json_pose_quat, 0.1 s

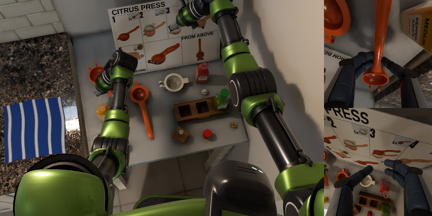R 762 34 244, 31 18 -93, 56 -83 2, 25, tips 0 -20 143, 12 22 145, -12 22 145. L 570 308 54, 15 12 -98, -61 79 0, 12, tips 0 14 144, 12 -15 146, -12 -16 147. Base. Camera 50 69 1347, 33 2 -94, 5 -100 0
{"right": {"position": [0.762, 0.034, 0.244], "rotation": [0.043, -0.939, -0.290, -0.177], "gripper": 0.025, "thumb": [0.000, -0.020, 0.143], "index": [0.012, 0.022, 0.145], "middle": [-0.012, 0.022, 0.145]}, "left": {"position": [0.570, 0.308, 0.054], "rotation": [0.091, -0.320, 0.943, 0.031], "gripper": 0.012, "thumb": [0.000, 0.014, 0.144], "index": [0.012, -0.015, 0.146], "middle": [-0.012, -0.016, 0.147]}, "base": [0.000, 0.000, 0.000]}

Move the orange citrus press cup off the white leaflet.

{"right": {"position": [0.761, 0.034, 0.244], "gripper": 0.020, "thumb": [0.000, -0.020, 0.144], "index": [0.012, 0.021, 0.146], "middle": [-0.012, 0.021, 0.146]}, "left": {"position": [0.571, 0.308, 0.053], "rotation": [0.094, -0.321, 0.942, 0.033], "gripper": 0.000, "thumb": [0.000, -0.004, 0.136], "index": [0.012, 0.002, 0.139], "middle": [-0.012, 0.002, 0.139]}}
